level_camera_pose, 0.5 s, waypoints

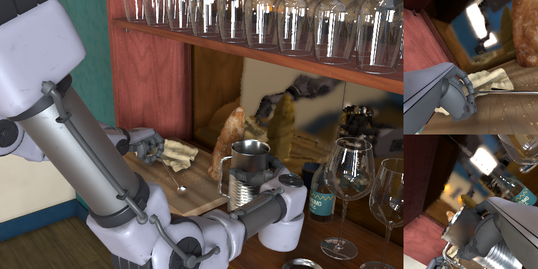R 110 437 903, -60 0 80, 80 -1 60, 81, tips 14 1 125, 25 97 126, 5 97 126, -15 96 122, -38 94 107. L -129 545 1181, 38 87 30, -45 46 -76, 0, tips 15 -38 108, 21 -51 109, 5 -45 63, -12 -43 56, -28 -40 51. Base. Camera 1486, 0 37 93, 100 0 0
R528609476440500580580499560081t500500500i500500500m500500500r500500500l500500500 L468636545538587530455546424000t500500500i500500500m500500500r500500500l500500500 B500500500

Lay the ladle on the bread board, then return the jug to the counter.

R528609476440500580580499560066t503532498i501488502m500489500r501494501l495498500 L462641543522595521461529413000t502495499i500507495
